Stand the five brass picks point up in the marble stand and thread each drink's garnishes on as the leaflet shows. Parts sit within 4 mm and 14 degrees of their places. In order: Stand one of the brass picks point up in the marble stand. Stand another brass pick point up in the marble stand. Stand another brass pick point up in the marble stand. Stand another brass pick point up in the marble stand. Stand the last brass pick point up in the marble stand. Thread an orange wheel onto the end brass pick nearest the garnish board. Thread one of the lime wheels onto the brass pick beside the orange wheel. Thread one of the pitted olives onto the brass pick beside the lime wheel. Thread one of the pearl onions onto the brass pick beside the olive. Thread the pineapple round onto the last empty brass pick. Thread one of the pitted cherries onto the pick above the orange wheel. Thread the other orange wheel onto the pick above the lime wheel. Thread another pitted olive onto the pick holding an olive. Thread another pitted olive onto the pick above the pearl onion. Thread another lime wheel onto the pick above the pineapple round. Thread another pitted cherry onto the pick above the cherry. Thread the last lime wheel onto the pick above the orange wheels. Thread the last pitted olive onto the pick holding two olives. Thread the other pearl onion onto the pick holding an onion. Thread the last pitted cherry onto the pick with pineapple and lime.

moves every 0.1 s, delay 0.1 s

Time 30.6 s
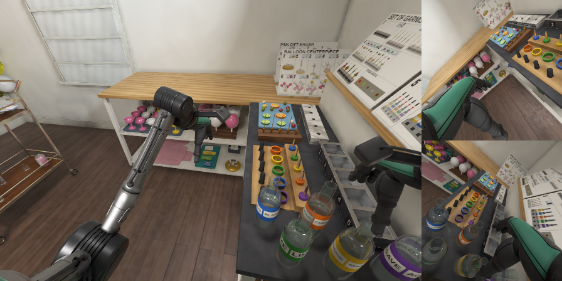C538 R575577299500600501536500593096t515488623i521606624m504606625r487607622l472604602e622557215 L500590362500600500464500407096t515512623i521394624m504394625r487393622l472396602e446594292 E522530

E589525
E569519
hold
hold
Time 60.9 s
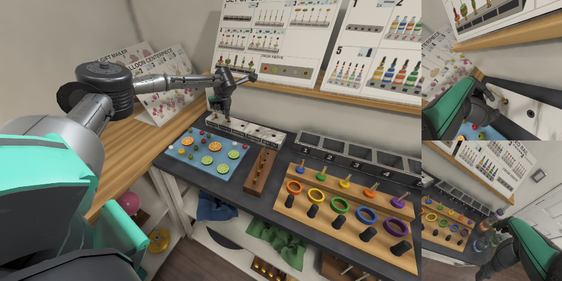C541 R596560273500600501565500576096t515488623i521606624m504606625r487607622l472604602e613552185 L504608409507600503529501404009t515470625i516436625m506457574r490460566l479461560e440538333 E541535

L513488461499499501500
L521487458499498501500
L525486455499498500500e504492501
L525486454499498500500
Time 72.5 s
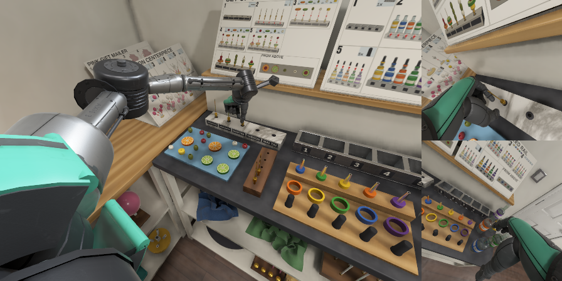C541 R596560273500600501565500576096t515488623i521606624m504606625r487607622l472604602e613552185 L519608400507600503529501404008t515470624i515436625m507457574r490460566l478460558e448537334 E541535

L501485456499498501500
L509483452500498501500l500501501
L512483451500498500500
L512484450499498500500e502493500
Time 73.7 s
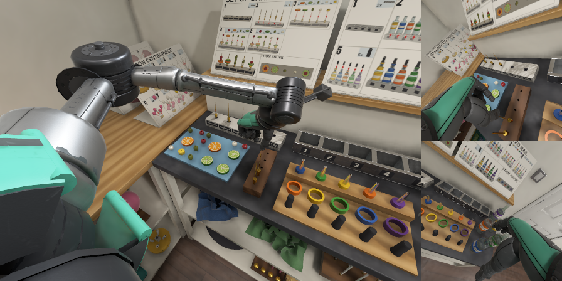C541 R596560273500600501565500576096t515488623i521606624m504606625r487607622l472604602e613552185 L528593344506600503535501406008t515470624i515436625m507457574r490460566l478461559e452531334 E541535

hold
L500500500
hold
hold
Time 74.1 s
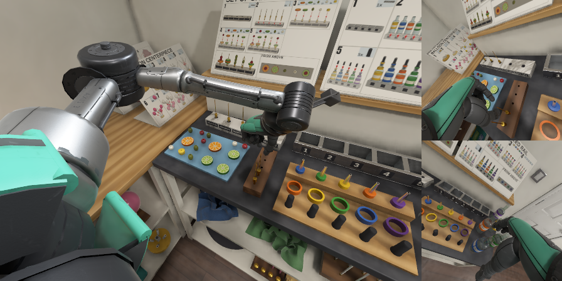C541 R596560273500600501565500576096t515488623i521606624m504606625r487607622l472604602e613552185 L529593342506600502535500406008t515470624i515436625m507457574r490460566l478461559e452531334 E541535

hold
L499506499
L497514499
L497524499
L499532500e504510501
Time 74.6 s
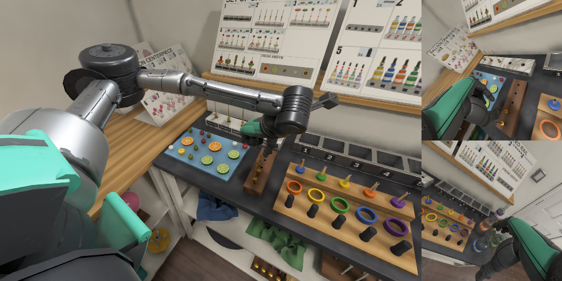C541 R596560273500600501565500576096t515488623i521606624m504606625r487607622l472604602e613552185 L528596342506600502535500406008t515470624i515436625m507457574r490460566l478461559e452533335 E541535

L500538500e507512501
L500538500e506512501
L500531500
L500523500t500497500i500503500
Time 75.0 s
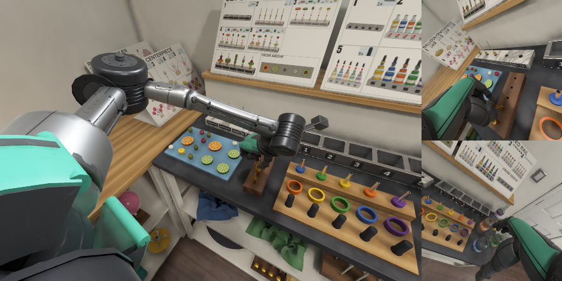C541 R596559273500600501565500576096t515488623i521606624m504606625r487607622l472604602e613552185 L528611342506600502535500406008t515470624i515436625m507457574r490460566l478461559e455538335 E541535

L500515500t500495500i500505500
L500508500t501495500
L500503500t501495500i501505500
Lt500495500i500505500
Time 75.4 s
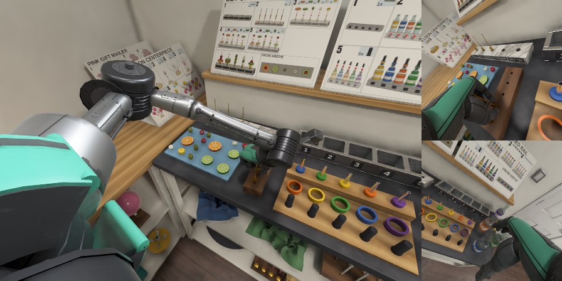C541 R596559273500600501565500576096t515488623i521606624m504606625r487607622l472604602e613552185 L528617342506600502535500406002t515466625i516440626m507457574r490460566l478461559e456540335 E541535

Lt500497499i501504499m500500499l501500500
Lt500495498i501506498m500500497r500500497l501500498
hold
Lt501491498i501508498m500500497r500500497l501500497
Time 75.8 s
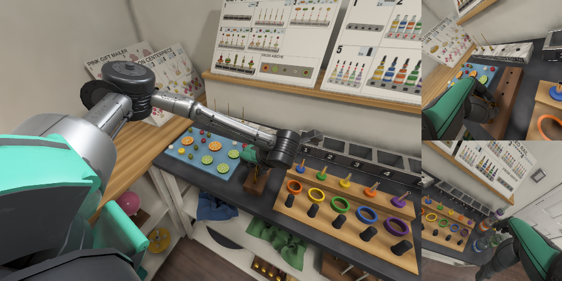C541 R596559273500600501565500576096t515488623i521606624m504606625r487607622l472604602e613552185 L528617342506600502535500406001t515465625i516442626m507456573r490460564l479461558e456540335 E541535

L500498500m500500497r500500497
L500490500m500500497l500500498
L500481500
L500472502m500500497r500499498l500499498
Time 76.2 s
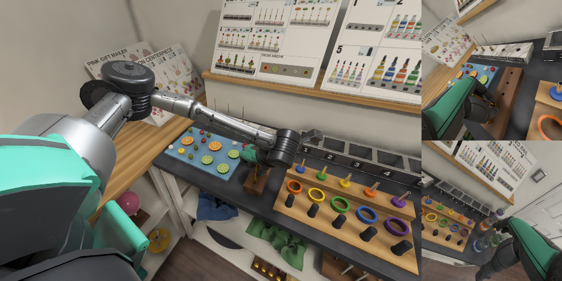C541 R596559273500600501565500576096t515488623i521606624m504606625r487607622l472604602e613552185 L528615342506600502535500406000t515464625i516442626m507456569r490460561l479461555e455539335 E541535

L500470505
L500477515e492488500
L500487526500501500500e494491499
L500496539500502500500
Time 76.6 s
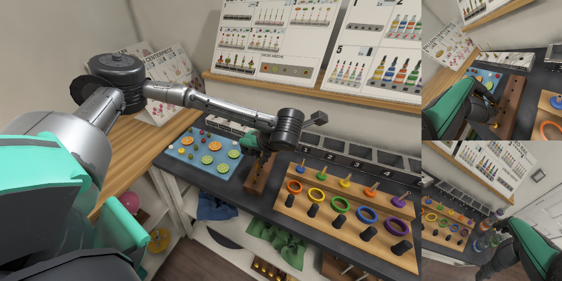C541 R596559273500600501565500576096t515488623i521606624m504606625r487607622l472604602e613552185 L528605346506600502535500406000t515464625i516442626m507456567r490459560l479460554e452534335 E541535

L500500548500503500500
L499503553500503500500
L501502554
L503503554501502499500e507501501
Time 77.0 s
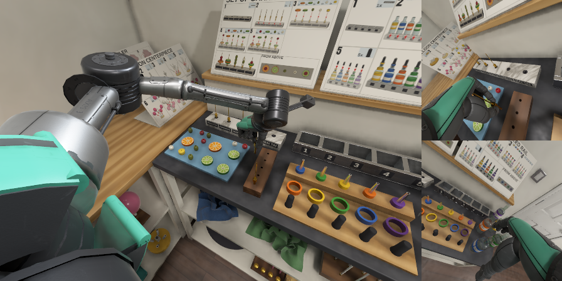C541 R596560273500600501565500576096t515488623i521606624m504606625r487607622l472604602e613552185 L528605366506600501531500405000t515464625i516442626m507456567r490459560l479460554e451536334 E541535

L505503553501503499500e511500501
L510504551
L514504547
L514504536
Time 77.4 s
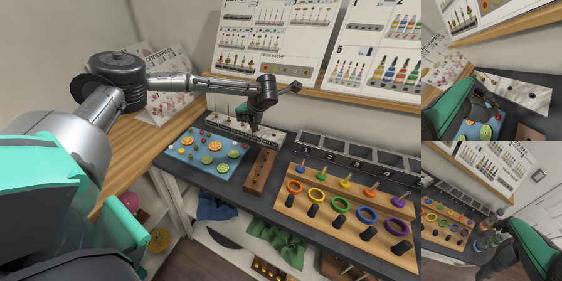C541 R596559273500600501565500576096t515488623i521606624m504606625r487607622l472604602e613552185 L531607387506600501529499404000t515464625i516442626m507456567r490459560l479460554e458537335 E541535

L511503525
L507502512
hold
hold
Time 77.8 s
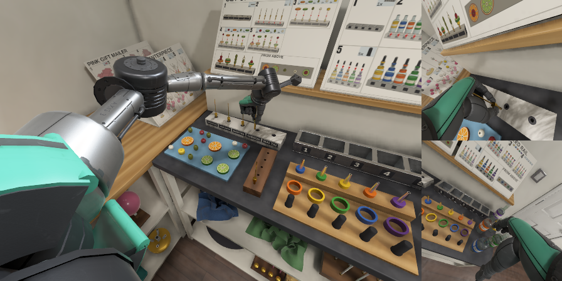C541 R596560273500600501565500576096t515488623i521606624m504606625r487607622l472604602e613552185 L535608396506600501529500404000t515464625i516442626m507456567r490459560l479460554e464538334 E541535

hold
L506502502
L512504504
L510505503
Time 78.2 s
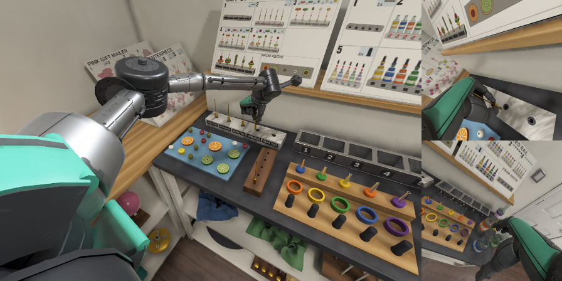C541 R596559273500600501565500576096t515488623i521606624m504606625r487607622l472604602e613552185 L536609397507600502529500404000t515464625i516442626m507456567r490459560l479460554e467539334 E541535

L503504502
L499503501
L498503501
L499504500
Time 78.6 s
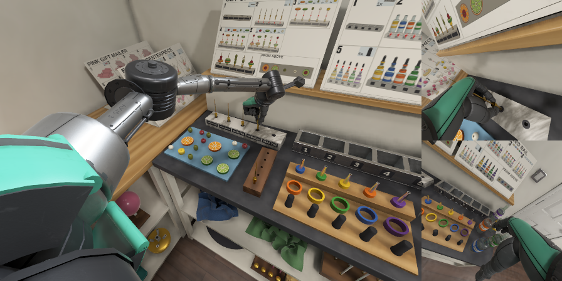C541 R596559273500600501565500576096t515488623i521606624m504606625r487607622l472604602e613552185 L538611397507600502529500404000t515464625i516442626m507456567r490459560l479460554e468540334 E541535

L500503500
L500502500
hold
hold
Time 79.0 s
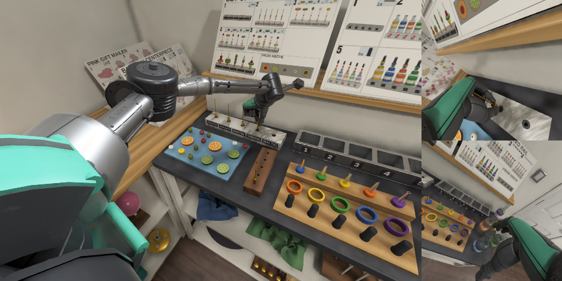C541 R596560273500600501565500576096t515488623i521606624m504606625r487607622l472604602e613552185 L538612398507600502529500404000t515464625i516442626m507456567r490459560l479460554e468541334 E541535

hold
hold
L500505499
L500511499t500495498i501506498r500499499e503502499
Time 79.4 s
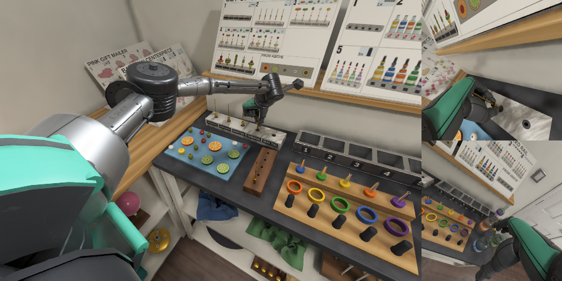C541 R596559273500600501565500576096t515488623i521606624m504606625r487607622l472604602e613552185 L538612398507600502529500404000t515464625i516442626m507456567r490459560l479460554e468541334 E541535

L500514499t500498499i500502499r500500499e504503499
L500512500t500501500i500499500r500501500
L500508499t500501500i500498500r500500501
Lt500502500i500498500
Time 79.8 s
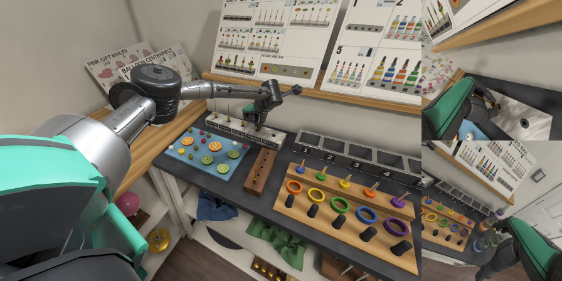C541 R596560273500600501565500576096t515488623i521606624m504606625r487607622l472604602e613552185 L537618397507600502529500404002t515466625i516440626m507456567r490459559l479460554e469543333 E541535

L500500500t500502500i499498500
Lt500505500i499495500m500500501r500500501l500500501
Lm500501503r500500502l500501502
Lt500503500i500498500m500502504l500502503
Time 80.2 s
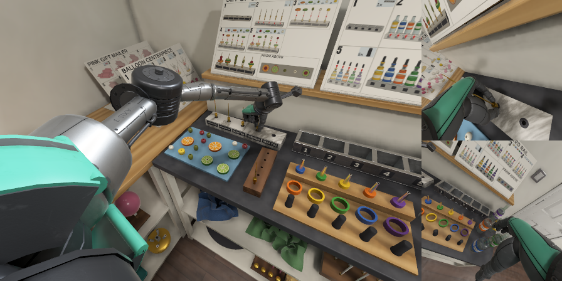C541 R596560273500600501565500576096t515488623i521606624m504606625r487607622l472604602e613552185 L538618397507600502529500404007t515469625i515437626m507456567r490459561l479460554e469543333 E541535

Lm500501504r500500502l501502503
L500498500r500500502
L500490499i500500499m499500502l500500502
L498481498t500499499i500501499m499499502r500500502
